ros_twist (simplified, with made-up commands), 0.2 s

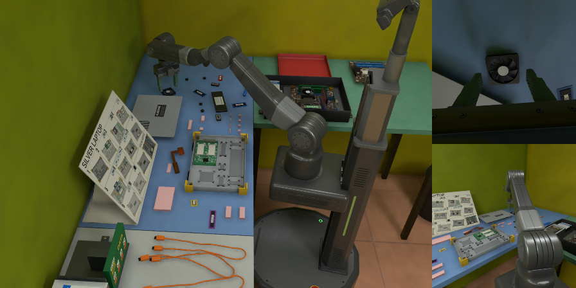R 722 -312 38, 0 0 -100, -68 -73 0, 68. Base. Camera 95 1314 1151, 18 -74 -65, -97 -24 0

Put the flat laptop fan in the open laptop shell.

twist: {linear: {x: 0.002, y: 0.001, z: -0.061}, angular: {x: -0.03, y: -0.05, z: 0.04}}
gripper: {position: 0.068}
cmd_vel: {linear: {x: 0.000, y: 0.000}, angular: {z: 0.00}}
